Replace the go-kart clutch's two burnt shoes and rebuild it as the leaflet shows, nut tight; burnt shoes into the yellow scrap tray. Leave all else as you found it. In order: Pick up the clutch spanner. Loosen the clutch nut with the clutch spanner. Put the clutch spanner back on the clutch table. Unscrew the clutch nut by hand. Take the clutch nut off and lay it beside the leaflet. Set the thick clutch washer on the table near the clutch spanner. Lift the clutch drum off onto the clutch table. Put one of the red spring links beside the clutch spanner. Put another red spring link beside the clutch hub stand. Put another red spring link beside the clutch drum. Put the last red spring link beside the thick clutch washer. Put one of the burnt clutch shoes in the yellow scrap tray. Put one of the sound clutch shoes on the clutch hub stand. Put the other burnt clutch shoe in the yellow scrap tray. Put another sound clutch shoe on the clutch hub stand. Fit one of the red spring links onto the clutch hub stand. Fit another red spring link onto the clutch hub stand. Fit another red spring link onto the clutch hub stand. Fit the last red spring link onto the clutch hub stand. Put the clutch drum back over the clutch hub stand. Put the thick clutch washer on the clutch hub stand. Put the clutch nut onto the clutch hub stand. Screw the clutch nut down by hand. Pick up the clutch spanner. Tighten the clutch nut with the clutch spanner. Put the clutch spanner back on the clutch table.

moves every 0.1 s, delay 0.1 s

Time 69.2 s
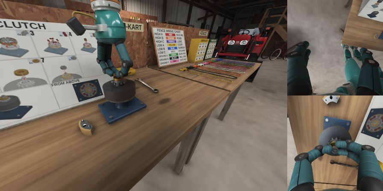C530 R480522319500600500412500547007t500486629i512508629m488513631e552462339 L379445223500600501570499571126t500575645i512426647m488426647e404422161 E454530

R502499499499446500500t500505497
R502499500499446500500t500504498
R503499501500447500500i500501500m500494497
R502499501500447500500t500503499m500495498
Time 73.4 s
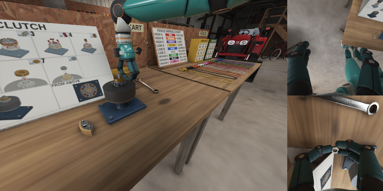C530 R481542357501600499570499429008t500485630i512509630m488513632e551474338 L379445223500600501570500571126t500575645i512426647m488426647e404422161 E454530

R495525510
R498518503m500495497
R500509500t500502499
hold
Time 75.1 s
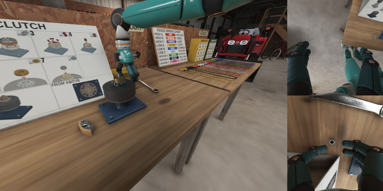C530 R481538356500600501570501429037t500472630i512526631m488526631e554470339 L379445223500600501570499571126t500575645i512426647m488426647e404422161 E454530

R503462464e509479500
R501466461i500501500e505480499
R500471457
R499478454
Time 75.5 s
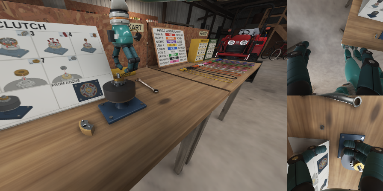C530 R482522340500600501570501429039t500471629i512527631m488527630e557462338 L379445223500600501570499571126t500575645i512426647m488426647e404422161 E454530

R498489455
R498498461
R499508474
R499515488499500500500
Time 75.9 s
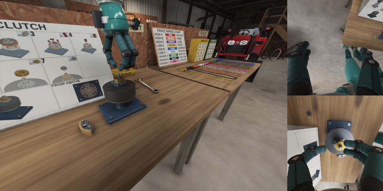C530 R481519322500600501571501429039t500471630i512527631m488527630e554462339 L379446223500600501570499571126t500575645i512426647m488426647e404422161 E454530

R500519496
R500518499
R500511500
hold
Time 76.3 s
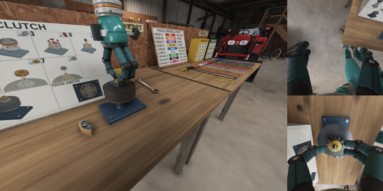C530 R481526320500600500570500429039t500471630i512527631m488527630e553465339 L379445223500600501570499571126t500575645i512426647m488426647e404422161 E454530

hold
hold
Rt500509500i500491500m500492500
Rt500513500i500488500m500488500
Ri500488500m500488500
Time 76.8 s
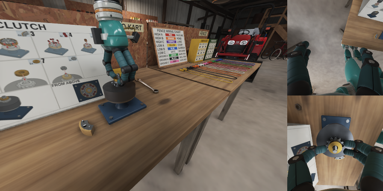C530 R481526320500600500570500429031t500476630i512523631m488524630e553465339 L379445223500600501570499571126t500575645i512426647m488426647e404422161 E454530

Rt500496500i500495500m500495500
Rt500497498i500499498m500500499
Rt500500497i500498497m500499498
Rt500505497i500498498m500499498
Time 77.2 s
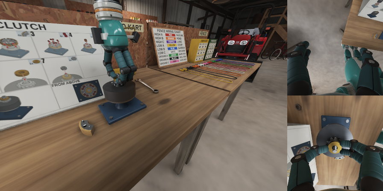C530 R481526320500600500570500429025t500476630i512518631m488518631e553465339 L379445223500600501570499571126t500575645i512426647m488426647e404422161 E454530

Rt500504498
Rt500506498i500496499m500496499
Rt500505499
Ri500495499
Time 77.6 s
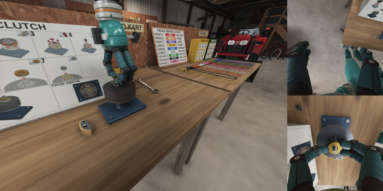C530 R481526320500600500570500429023t500478628i512518630m488518630e554465339 L379445223500600501570499571126t500575645i512426647m488426647e404422161 E454530

hold
hold
R500492500
R500484500
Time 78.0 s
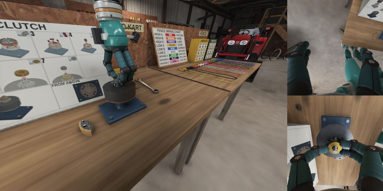C530 R481526320500600500570500429023t500478629i512518631m488518630e554465339 L379445223500600501570499571126t500575645i512426647m488426647e404422161 E454530

R500482500
R503486501
R513495503
R525505506
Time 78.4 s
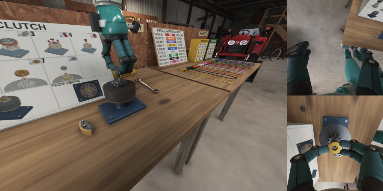C530 R482519320500600500570500429023t500478629i512517631m488518630e556462338 L379445223500600501570499571126t500575645i512426647m488426647e404422161 E454530

R536515508
R543522509e544496494
R546528508e546495491
R544530508e542496489
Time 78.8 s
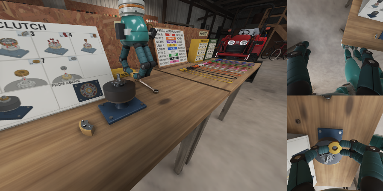C530 R498527324500600500570500429023t500478629i512517631m488518630e574461336 L379445223500600501570499571126t500575645i512426647m488426647e404422161 E454530

R542533508
R540535507
R530534505499500500500
R520532504
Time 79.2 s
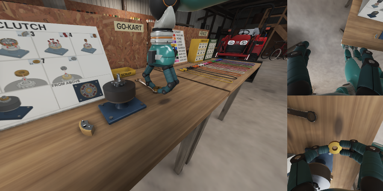C530 R516542327500600500570500429023t500478629i512517631m488518630e588460331 L379445223500600501570499571126t500575645i512426647m488426647e404422161 E454530

R510525502
R504517501
R501509500
hold
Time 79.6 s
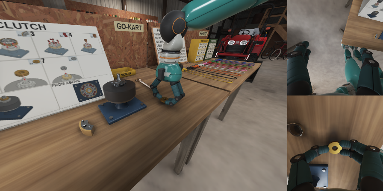C530 R520552328500600499570500429023t500478629i512517631m488518630e589463331 L379446223500600501570499571126t500575645i512426647m488426647e404422161 E454530

R499500500
hold
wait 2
Rt500502499i500497499m500498499
Rt500501500i500499500m500499500
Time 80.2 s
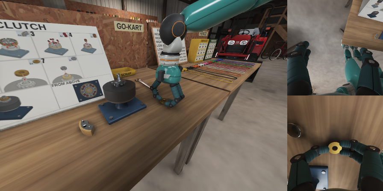C530 R520552328500600499570500429023t500478629i512517631m488518630e589463331 L379445223500600501570499571126t500575645i512426647m488426647e404422161 E454530

Rt500498500i500502500m500502500
R500499500t500497500i500503500m500503500
R500494500500499500500t500496500i500504500m500504500
R499487499t500493500i500509500m500509500
